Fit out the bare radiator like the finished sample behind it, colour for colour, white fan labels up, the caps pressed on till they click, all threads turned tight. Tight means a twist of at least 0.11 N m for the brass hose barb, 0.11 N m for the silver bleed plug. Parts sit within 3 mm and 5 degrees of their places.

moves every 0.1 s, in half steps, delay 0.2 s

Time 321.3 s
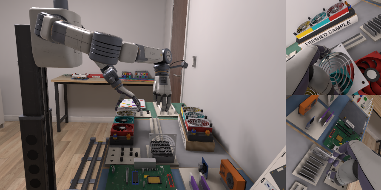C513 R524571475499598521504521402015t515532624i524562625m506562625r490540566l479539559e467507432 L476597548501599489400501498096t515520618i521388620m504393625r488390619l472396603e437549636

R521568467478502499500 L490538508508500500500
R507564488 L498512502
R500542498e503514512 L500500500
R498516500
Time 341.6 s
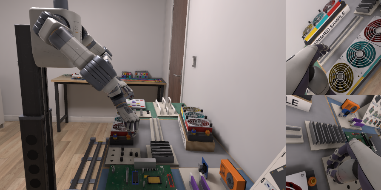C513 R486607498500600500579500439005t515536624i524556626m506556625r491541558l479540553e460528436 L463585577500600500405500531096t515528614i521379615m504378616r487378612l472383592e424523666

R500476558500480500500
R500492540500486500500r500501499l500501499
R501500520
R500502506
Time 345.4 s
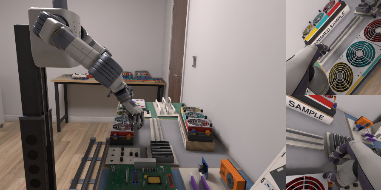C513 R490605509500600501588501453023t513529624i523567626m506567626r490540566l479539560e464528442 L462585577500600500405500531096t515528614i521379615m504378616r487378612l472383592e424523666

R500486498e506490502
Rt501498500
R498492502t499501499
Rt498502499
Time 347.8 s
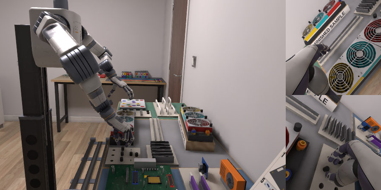C513 R476618482500600500599500486020t515529625i523563626m506565626r490540566l479539560e447522419 L463585577500600500405500531096t515528614i521379615m504378616r487378612l472383592e424522666

Rt500505499i500492499m500494499
Rt500506499i500492499m500494499
Rt500501500i500498499m500495500
Ri499497499m501500500
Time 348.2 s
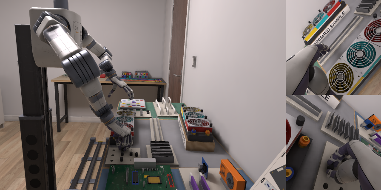C513 R476622483500600500599500486008t515534625i524556626m506557625r490540566l479539560e447523420 L463585577500600500405500531096t515528614i521379615m504378616r487378612l472383592e424522666

Rt501507498i499496499m500499499l500500499
Rt501512496i499494498m500498498r500500497l500500497
Rt501512496i499493497m499496498
Rt501512496i498492497m500495497r500500497l501500497
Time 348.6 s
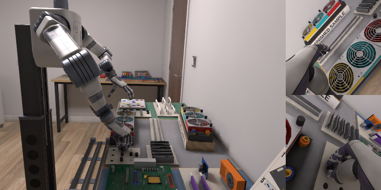C513 R476622483500600500599500486006t515534625i524555626m506556625r490540566l479539559e447523420 L463585577500600500405500531096t515528614i521379615m504378616r487378612l472383592e424522666

R500496502t502511497r500500497l501501498
R500476508500496500500m500495498r500500497l501501498e506484494
R501454520500492500500t502509498i498493498m499496499r500500497l500500498e510476494
R500448552500482500500r500500497l500500498e522482507
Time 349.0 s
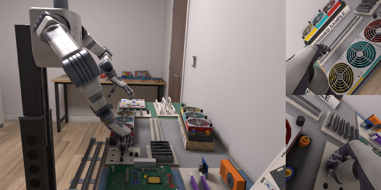C513 R476621483500600500599500486005t514535624i524554626m507556625r490540561l479540555e448522420 L463585577500600500405500531096t515528614i521379615m504378616r487378612l472383592e424523666

R499452582500470500500l500500498e537492528
R498456600500464502500r499501498l500501498e548496542
R496458602500462500500e550496548
R488460601500462500500e548498552
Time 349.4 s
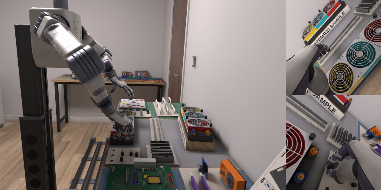C513 R476610496500600500600500503005t514535625i524554626m506556625r490540558l479540553e455520424 L463585577500600500405500531096t515528614i521379615m504378616r487378612l472383592e424523666

R478462599500464500500t502510497r500502499l500501499e548498556
R466462594500466500500e543502558
R454464590500466500500e539504560
R446468586502468500500e535508565
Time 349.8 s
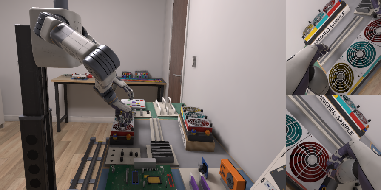C513 R472602517500600500596500530005t515535625i524554626m506556625r490542557l478541551e465519437 L463585577500600500405500531096t515528614i521379615m504378616r487378612l472383592e424523666

R441478581502470502500
R458510554500480500500
R477536529500488500500
R492532508
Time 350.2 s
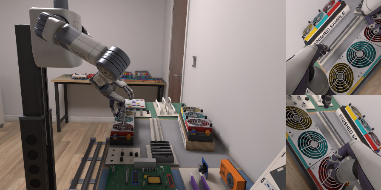C513 R461596535500600500586500551005t515535625i524554626m506556625r490543556l478542551e470523449 L463585577500600500405500531096t515528614i521379615m504378616r487378612l472383592e424523666

R498512500
hold
hold
R500512500
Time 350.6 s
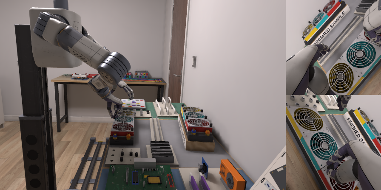C513 R459601537500600500585500553005t515535625i524554626m506556625r490543556l478542551e470526451 L463585577500600500405500531096t515528614i521379615m504378616r487378612l472383592e424523666

R498522500502500498500e496510502
R498522500
R500518500
R500516500
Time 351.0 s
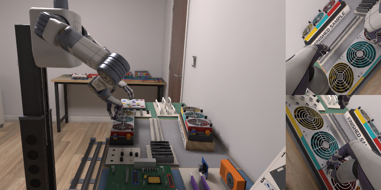C513 R459604537501600501585499553005t515535625i524554626m506556625r490543556l478542551e469527451 L463585577500600500405500531096t515528614i521379615m504378616r487378612l472383592e424523666

R500512500
R500508500
hold
hold
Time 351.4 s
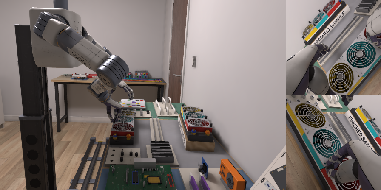C513 R459607537501600501585499553005t515535625i524554626m506556625r490543556l478542551e468529451 L463585577500600500405500531096t515528614i521379615m504378616r487378612l472383592e424523666

hold
R500498500t501505499i499497499m500498499
Rt501500500i500499500m500499500
R500498500t500498500i500502500m500502500
R500496500t500496500i500504500m500505500
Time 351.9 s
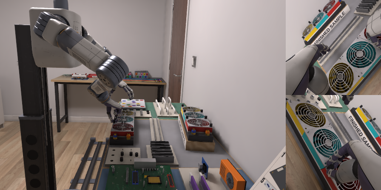C513 R459607537501600501585499553006t515534625i524555627m506556625r490543556l478542551e468529451 L463585577500600500405500531096t515528614i521379615m504378616r487378612l472383592e424523666

R502486502t500491499i500516500m500511500r500499502l500499501
R506478502i499513499r500498504l500498504
R514480507t500497500i499507499r500499503l500499503
R520486511498500502500i499500499r500497504l501499505e514482511
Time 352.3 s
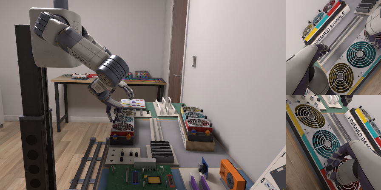C513 R459605537501600501585499553025t515526624i524567626m506566625r490541559l478540553e469527451 L463585577500600500405500531096t515528614i521379615m504378616r487378612l472383592e424523666

R520494511i500498500r500498504e515484515
R516500509l501499504
R508508506r500500502l500500502
R502512502l500500502
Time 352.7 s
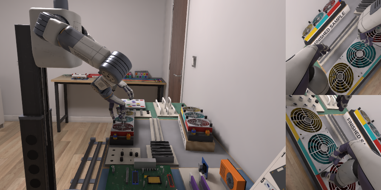C513 R463603539500600500585500553026t515526625i524567626m506567626r490539563l479539558e471525453 L463585577500600500405500531096t515528614i521379615m504378616r487378612l472383592e424523666

R498516500r500501501
R500520498r500501501
R502528498r500501501
R502534496t501500500
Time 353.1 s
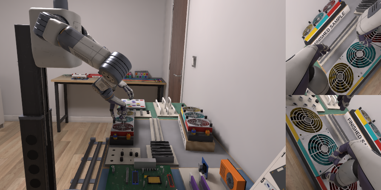C513 R463605540500600501585500553025t514527624i524567626m506567626r490540565l479539560e471526453 L463585577500600500405500531096t515528614i521379615m504378616r487378612l472383592e424523666

Rt502501500
R504530494
R506518496t504500501
R506506496e498502500
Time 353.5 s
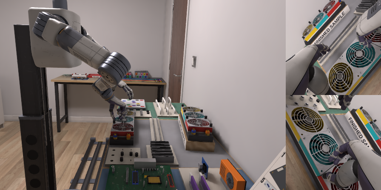C513 R463605540499600500584501554025t513527623i524567626m506567626r490540566l479539560e471526453 L462585577500600500405500531096t515528614i521379615m504378616r487378612l472383592e424523666

R504494498e502496500
R500486500t502500501e502494500
R498486500
Rt499500500
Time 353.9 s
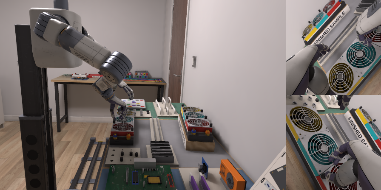C513 R463604539499600500585501553025t516527624i524567626m506567626r490540566l479539560e471525453 L463586577500600500405500531096t515528614i521379615m504378616r487378612l472383592e424523666

hold
hold
R502500500t499500500
hold
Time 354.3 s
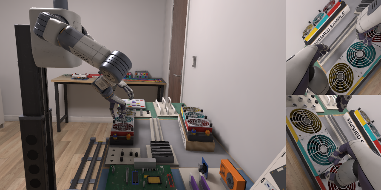C513 R463603539500600500585500553025t516527625i524567626m506567626r490540566l479539560e471524453 L463585577500600500405500531096t515528614i521379615m504378616r487378612l472383592e424523666

hold
hold
R502500500
hold
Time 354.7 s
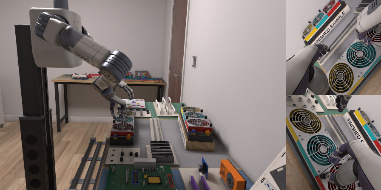C513 R463603539500600500585500553025t515527625i524567626m506567626r490540566l479539560e471524453 L463585577500600500405500531096t515528614i521379615m504378616r487378612l472383592e424523666

hold
hold
R504484490t500497500i500503500m501503500
R509472474
